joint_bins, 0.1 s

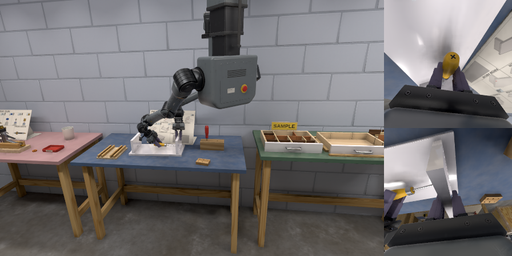R joints 70 -14 -113 30 -66 30 -3, 474 74 105, -33 26 -91, -62 -78 1, 22. L joints 48 -8 49 32 53 -83 144, 565 200 60, -3 -62 -78, 68 -59 44, 26. Torso joints 569. Base. Camera -987 847 748, 81 -50 -32, -54 -84 -4

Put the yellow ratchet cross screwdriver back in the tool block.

128 129 129 129 128 127 128 0 135 133 114 108 119 131 157 0 127 128 128 128
